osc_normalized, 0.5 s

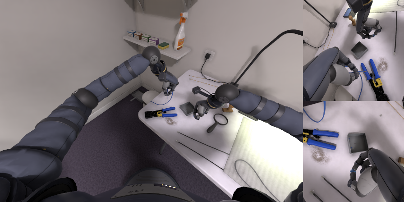R 433 -225 836, -37 23 -90, 90 -17 -41, 0, tips 18 36 106, 19 56 108, 6 45 63, -10 43 56, -22 41 51. L 513 -67 935, -5 9 -99, -26 96 10, 0, tips 14 -40 124, 17 -52 126, 6 -45 62, -10 -43 56, -22 -42 51. Base. Head 2 50. Camera 128 3 1323, 65 3 -76, 4 -100 0

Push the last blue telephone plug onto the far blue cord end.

[-0.071, 0.172, 0.233, 0.198, 0.431, -0.313, 1.00, 0.000, 0.000, 0.000, 0.000, 0.000, 0.000, 0.000, 0.000, 0.000, 0.000, 0.000, 0.000, 0.000, 0.000, 0.000, -0.015, -0.011, -0.024, -0.190, 0.342, 0.102, 0.99, 0.000, 0.000, 0.000, 0.000, 0.000, 0.000, 0.000, 0.000, 0.000, 0.000, 0.000, 0.000, 0.000, 0.000, 0.000, 0.000, 0.000, 0.000, 0.000, 0.000]
